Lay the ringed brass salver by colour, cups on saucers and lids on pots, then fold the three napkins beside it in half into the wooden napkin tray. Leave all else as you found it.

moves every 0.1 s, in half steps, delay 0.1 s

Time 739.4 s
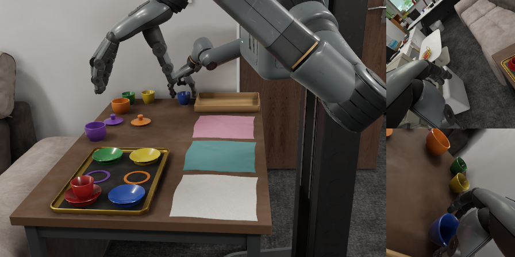C523 R482641671509598518405503531070t517504624i528590625m506590625r487540567e586568651 L471555425500600501600499509096t517513622i529394623m506393625r482393621e562565420

Rt500511500i499488500m500488500
Rt500510500i499489500m500489500
Rt500501500i500499500m500500499
Rt501506499i500500499m500500499r500500498
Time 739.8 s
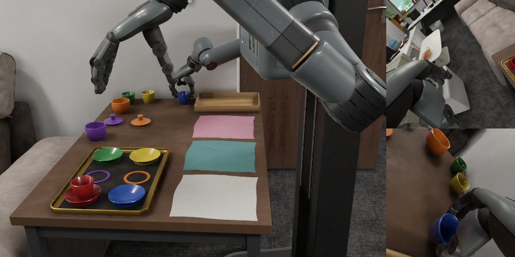C523 R482641671509598518405503531049t517512624i526578625m506578625r487540567e586568651 L471555425500600501600499509096t517513622i529394623m506393625r482393621e562565420

Rt501511498i500499499m500499498r500500497
Rt501510499i500497499m500497499
Rt500510499i499493499m500494499r500500497
Rm500493499r500500497
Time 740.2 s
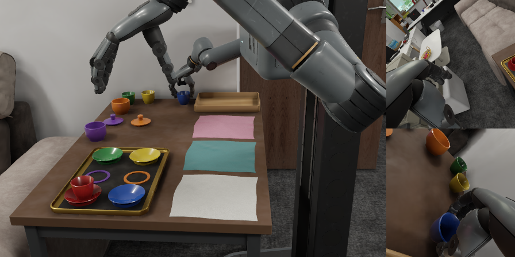C523 R482641671509598518405503531049t517514623i527580624m506579624r487540564e586568651 L471555425500600501600499509096t517513622i529394623m506393625r482393621e562565420

hold
Rt501510499r500500497
R500498500
R500492500
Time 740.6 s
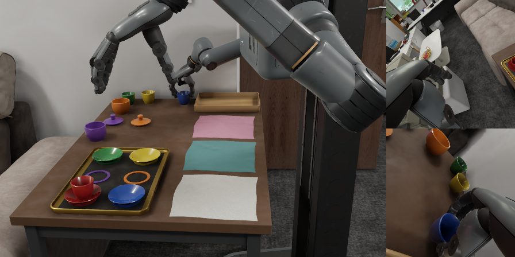C523 R482641671509598518405503531048t517514623i526579624m506578624r487540561e586568651 L471555425500600501600499509096t517513622i529394623m506393625r482393621e562565420

R500484500t501511499m500495499r500501497
R501474498
R495466485
R483462466503498499500
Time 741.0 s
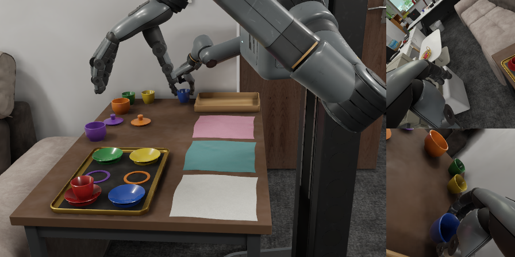C523 R482638671509598518405503531048t517514623i526579624m506578624r487541558e587566651 L471555425500600501600499509096t517513622i529394623m506393625r482393621e562565420

R473470443503496499500r500501499
R464482425500494500500e472516513
R461492417500492500500e462522516
R460494412500492500500e454528515
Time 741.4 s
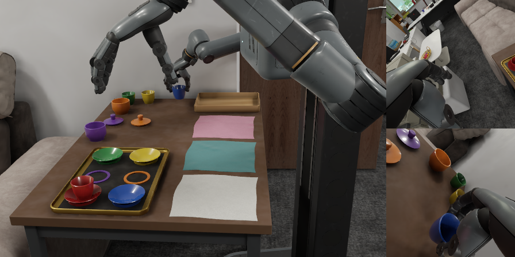C523 R476632660509598520404503529048t517514623i526579624m506578624r486542556e584568653 L471555425500600501600500509096t517513622i529394623m506393625r482393621e562565420

R462494415498492499500
R460494414498494499500
R462496413500492500500
R467496413500492500500
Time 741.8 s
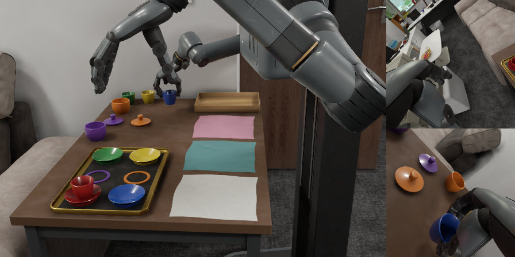C523 R468630641508598520403504523048t517514623i526579624m506578624r486542556e572575656 L471554425500600501600500509096t517513622i529394623m506393625r482393621e562565420

R470496410498490499500
R475498407498488499500
R480498407500486500500
R482498407500486500500
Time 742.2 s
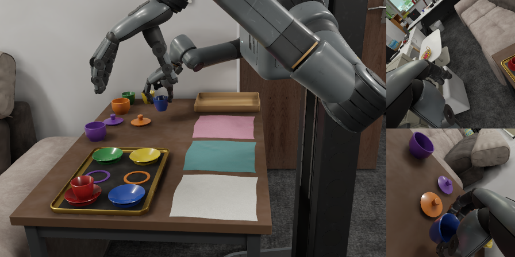C523 R461630621507598521401504516048t517514623i526579624m506578624r486542556e559584655 L471555425500600501600499509096t517513622i529394623m506393625r482393621e562565420

R482500407498486499500
R482500407498484499500
R482500407498484499500e436532472
R482500406498486499500
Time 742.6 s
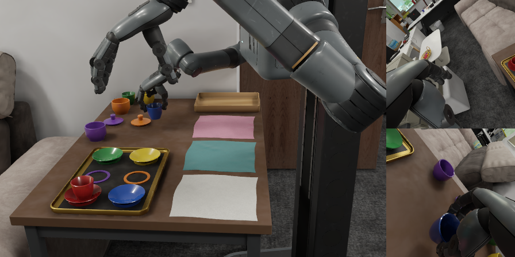C523 R457630601505597522400504505048t517514623i526579624m506578624r486542556e545592650 L471555425500600501600499509096t517513622i529394623m506393625r482393621e562565420

R483500408498486499500
R486498407498486499500
R490498407500486500500
R493500405499484502500
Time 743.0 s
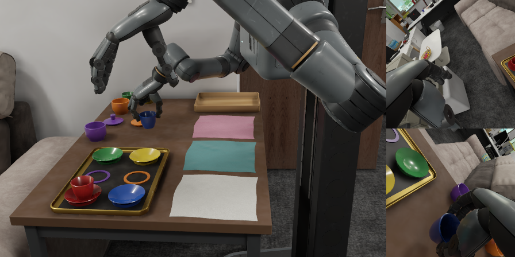C523 R454630580503598522400504494048t517514623i526579624m506578624r486542556e532599640 L470555425500600501600499509096t517513622i529394623m506393625r482393621e562565420

R495500406498484499500
R495500406498484499500
R495500406498486499500e450510445
R496500404498486499500
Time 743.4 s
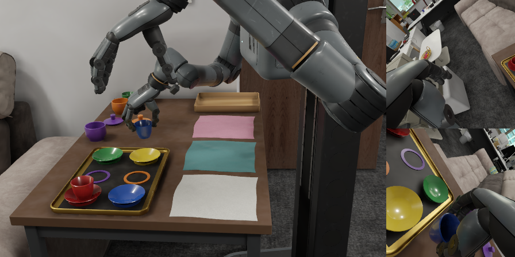C523 R452630559500598522402504482048t517514623i526579624m506578624r486542556e521604628 L471555425500600501600499509096t517513622i529394623m506393625r482393621e562565420

R495500406500484500500
R495498406499484502500
R496498404497484501500
R497500407498486499500
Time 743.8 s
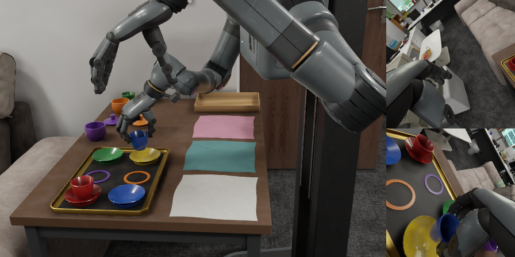C523 R451630538497597522404504471048t517514623i526579624m506578624r486542556e511605614 L470555425500600501600499509096t517513622i529394623m506393625r482393621e562565420

R497500407498486499500e461490438
R496498404498484499500e445474447
R495498406498484499500e448472444
R494500408498484499500e466476438
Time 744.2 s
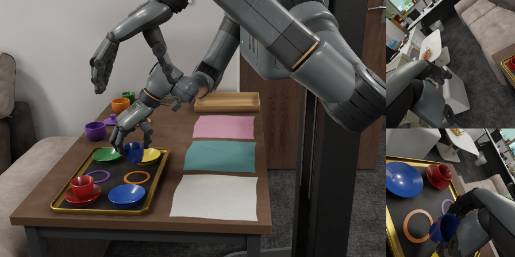C523 R450630517495598521408504460048t517514623i526579624m506578624r486542556e502603600 L471555425500600501600500509096t517513622i529394623m506393625r482393621e562565420

R495500406497486501500e477478431
R497498405499486502500
R498500414500486500500
R497504428498486499500e477470453
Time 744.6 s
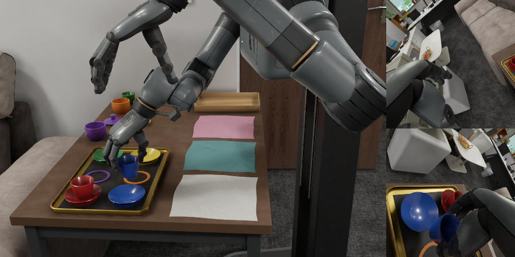C523 R449630497493597521413504451048t517514623i526579624m506578624r486542556e496597585 L471555425500600500600500509096t517513622i529394623m506393625r482393621e562565420

R497512452e468468477
R498524478497496501500e472476496
R500524496e483486506
R499512502498500499500
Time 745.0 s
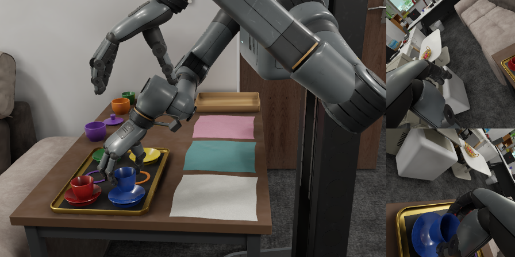C523 R449634485491597520417504445048t517514623i526579624m506578624r486542556e490590578 L470555425501600501600499509096t517513622i529394623m506393625r482393621e562565420

hold
hold
hold
R499502502
R501506503
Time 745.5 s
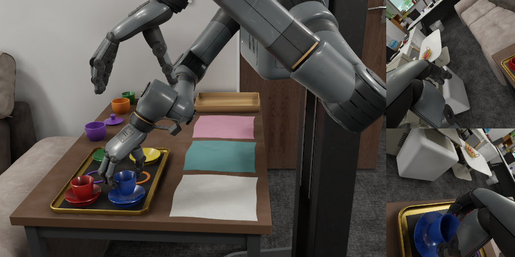C523 R449634485492598520417504445048t517514623i526579624m506578624r486542556e489590579 L471555425500600501600499509096t517513622i529394623m506393625r482393621e562565420

R502508501
R500510500
R500510500
R502510501
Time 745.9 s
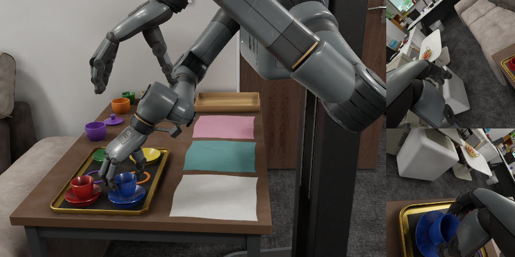C523 R449637485492598520417504445048t517514623i526579624m506578624r486542556e490591579 L471555425500600501600499509096t517513622i529394623m506393625r482393621e562565420

R502510501
R502510501
R502508501
R502508501
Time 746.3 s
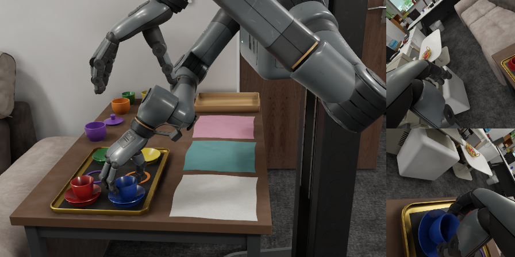C523 R449639485492598520417504445048t517514623i526579624m506578624r486542556e490591579 L471555425500600501600499509096t517513622i529394623m506393625r482393621e562565420

R500500500
hold
hold
hold
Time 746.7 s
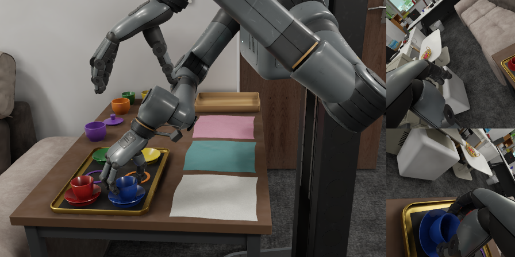C523 R449639485492598520417504445048t517514623i526578624m506578624r486542556e491591579 L471555425500600501600500509096t517513622i529394623m506393625r482393621e562565420

hold
hold
Rt501507500i500496500m500497500
Rt500502500i500499500m500499500
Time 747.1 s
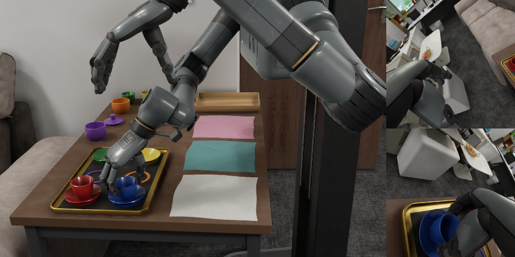C523 R449639485492598520417504445048t517514623i526578624m506578624r486542556e491591579 L471555425500600501600499509096t517513622i529394623m506393625r482393621e562565420

Rt500499500i500501500m500501500
Rt500499500i500502500m500501500
Rt500498500i500502500m500502500
Rt500498500i500503500m500503500
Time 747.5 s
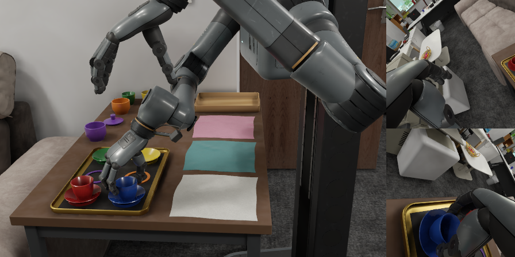C523 R449639485492598520417504445051t516512623i527580624m506579624r486542556e491591579 L471555425500600501600499509096t517513622i529394623m506393625r482393621e562565420

Rt500493500i501506500m500508500r500499502
Rt500491500i501509500m500510500r500499505
Rr500499505
Rr500499505
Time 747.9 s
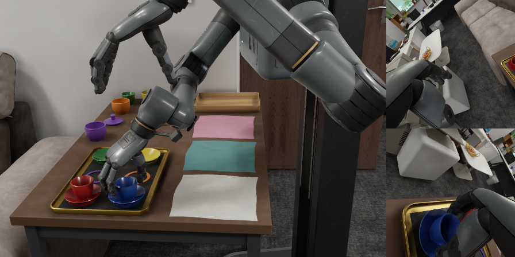C523 R449639485492598520417504445064t516506624i527586624m506586625r487542558e491591579 L471555425500600501600499509096t517513622i529394623m506393625r482393621e562565420

Ri500502500r500499505
Rm500501500r500499505
Rt501500500
hold
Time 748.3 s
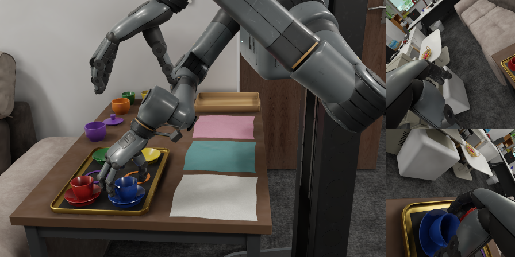C523 R449639485492598520417504445072t516502624i528590624m506590624r487540565e491591579 L471555425500600501600499509096t517513622i529394623m506393625r482393621e562565420

hold
hold
R499496502
R499484502
R500468504
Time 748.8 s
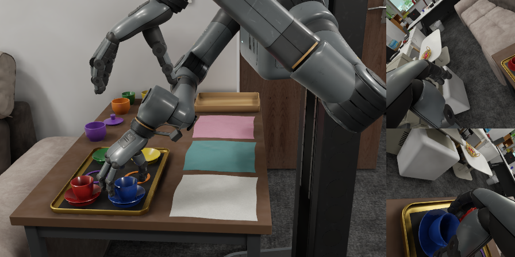C523 R449638486492598520417504445072t517502624i528591624m506591624r487540566e490591579 L471555425500600501600499509096t517513622i529394623m506393625r482393621e562565420

R499450515499504502500
R497446531499510502500
R492466555500522500500
R486488576500530500500
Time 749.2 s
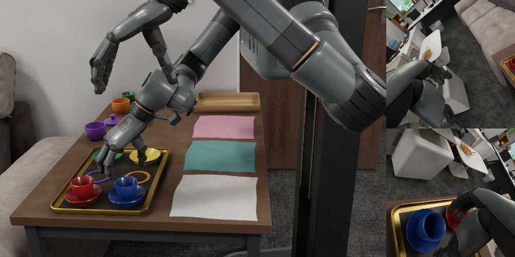C523 R448628490492598519414503449072t517502624i528591624m506591624r487540566e489591581 L471555425500600501600499509096t517513622i529394623m506393625r482393621e562565420

R485498584500532500500e508516548
R487502585502532501500e508514548
R487502585502534501500
R487500585500534500500
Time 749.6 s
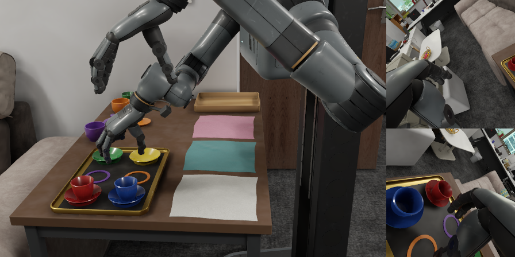C523 R445628509496598521404502472072t517502624i528591624m506591624r487540566e491595592 L470555425500600501600499509096t517513622i529394623m506393625r482393621e562565420

R487500585500532500500
R485500584502532501500
R485500586502534501500e513508539
R487500585502534501500e513506539
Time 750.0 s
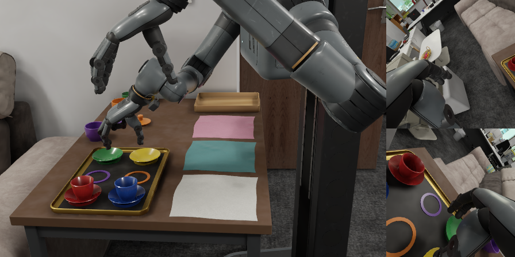C523 R443628528501598521400502497072t517502624i528591624m506591624r487540566e495598601 L471555425500600501600499509096t517513622i529394623m506393625r482393621e562565420

R487500585502532501500e517506539
R487500585501532503500e520506538
R487500585501534503500e519506535
R487500585500534500500e518506532
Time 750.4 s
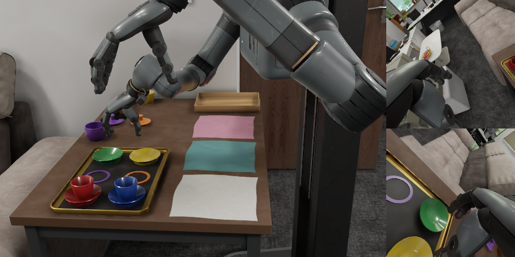C523 R440627546505598520403500522072t517502624i528591624m506591624r487540566e499600610 L471555425500600501600500509096t517513622i529394623m506393625r482393621e562565420

R486500587500532500500e518504532
R487500585502530501500e518502530
R486500587502528501500e520498533
R488500589500522500500e522496543
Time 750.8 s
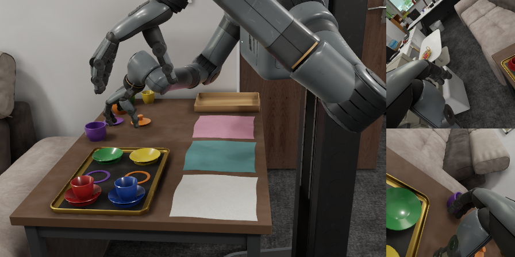C523 R437627565509598518411500545072t517502624i528591624m506591624r487540566e503601617 L470555425500600501600499509096t517513622i529394623m506393625r482393621e562565420

R489502592e526492555
R489502596e530488563
R489500596502500501500e532484561
R489500598e535482560
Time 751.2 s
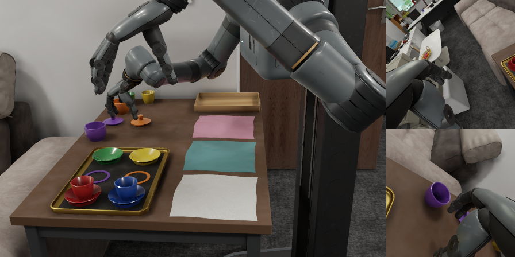C523 R434628586511598517414501551072t517502624i528591624m506591624r487540566e509599629 L471555425500600501600499509096t517513622i529394623m506393625r482393621e562565420

R489500598e535478556
R489500598e535476554
R489500598e535476549
R489500598e534474545
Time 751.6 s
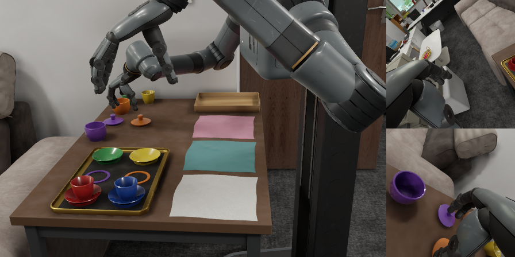C523 R431628607511598517414501551072t517502624i528591624m506591624r487540566e516594641 L471555425500600501600500509096t517513622i529394623m506393625r482393621e562565420

R489500596e533472542
R489502596
R489502596
R489500598501500503500
